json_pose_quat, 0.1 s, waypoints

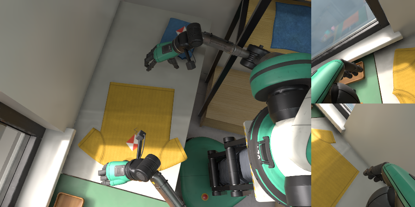R 354 -385 271, 0 0 -100, 100 0 0, 96, tips 15 -12 123, 21 106 124, 4 106 125, -13 107 122, -28 104 102. L 529 11 253, 0 0 -100, -100 0 0, 96, tips 15 12 123, 21 -106 124, 4 -106 125, -13 -107 122, -28 -104 102. Base. Camera 405 94 1199, -2 -33 -94, -100 5 0
{"right": {"position": [0.354, -0.385, 0.271], "rotation": [0.000, 0.707, 0.707, 0.001], "gripper": 0.096, "thumb": [0.015, -0.012, 0.123], "index": [0.021, 0.106, 0.124], "middle": [0.004, 0.106, 0.125], "ring": [-0.013, 0.107, 0.122], "little": [-0.028, 0.104, 0.102]}, "left": {"position": [0.529, 0.011, 0.253], "rotation": [0.001, -0.707, 0.707, 0.000], "gripper": 0.096, "thumb": [0.015, 0.012, 0.123], "index": [0.021, -0.106, 0.124], "middle": [0.004, -0.106, 0.125], "ring": [-0.013, -0.107, 0.122], "little": [-0.028, -0.104, 0.102]}, "base": [0.000, 0.000, 0.000]}

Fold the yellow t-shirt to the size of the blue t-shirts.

{"right": {"position": [0.356, -0.384, 0.271], "rotation": [0.000, 0.707, 0.707, 0.000]}, "left": {"position": [0.531, 0.012, 0.252], "rotation": [0.000, -0.707, 0.707, 0.000]}, "base": [0.021, 0.012, -0.121]}
